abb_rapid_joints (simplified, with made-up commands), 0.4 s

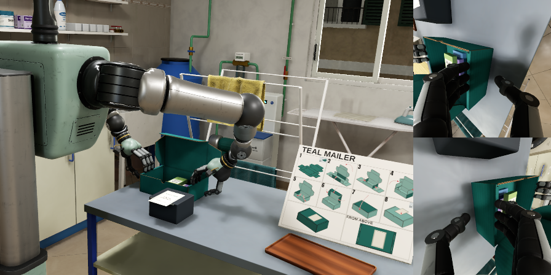R joints 77 43 -104 72 -42 32 36, 604 -185 68, 2 65 -76, 1 76 65, 44, tips 0 -31 144, 23 31 147, 0 31 146, -23 31 147. L joints 68 34 -83 67 -58 19 31, 608 100 69, -1 -63 -78, 1 78 -63, 46, tips 0 33 145, 23 -31 147, 0 -31 147, -23 -31 146. Torso joints 838. Base. Camera -708 -869 639, 86 44 -25, 47 -88 5
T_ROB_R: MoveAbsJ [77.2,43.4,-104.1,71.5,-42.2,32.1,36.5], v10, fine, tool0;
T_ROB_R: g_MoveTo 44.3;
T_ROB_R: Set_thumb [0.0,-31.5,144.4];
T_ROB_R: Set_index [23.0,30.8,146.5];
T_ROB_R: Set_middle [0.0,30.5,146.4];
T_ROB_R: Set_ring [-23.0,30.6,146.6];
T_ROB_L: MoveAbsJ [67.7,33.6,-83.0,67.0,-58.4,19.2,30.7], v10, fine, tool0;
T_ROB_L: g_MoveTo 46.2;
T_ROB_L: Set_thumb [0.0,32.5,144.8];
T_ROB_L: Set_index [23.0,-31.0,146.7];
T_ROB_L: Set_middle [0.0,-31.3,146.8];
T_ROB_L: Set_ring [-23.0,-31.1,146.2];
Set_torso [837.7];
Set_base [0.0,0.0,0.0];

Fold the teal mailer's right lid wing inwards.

T_ROB_R: MoveAbsJ [76.9,42.1,-105.3,70.6,-43.0,30.5,36.5], v40, fine, tool0;
T_ROB_R: g_MoveTo 29.1;
T_ROB_R: Set_thumb [0.0,-31.8,144.3];
T_ROB_R: Set_index [23.0,13.9,143.5];
T_ROB_R: Set_middle [0.0,21.5,145.4];
T_ROB_R: Set_ring [-23.0,24.5,146.6];
T_ROB_L: MoveAbsJ [67.5,32.8,-83.5,65.5,-58.1,19.3,29.9], v20, fine, tool0;
T_ROB_L: g_MoveTo 44.5;
T_ROB_L: Set_thumb [0.0,32.2,144.7];
T_ROB_L: Set_index [23.0,-30.0,146.8];
T_ROB_L: Set_middle [0.0,-29.3,146.8];
T_ROB_L: Set_ring [-23.0,-29.5,147.2];
Set_torso [836.2];
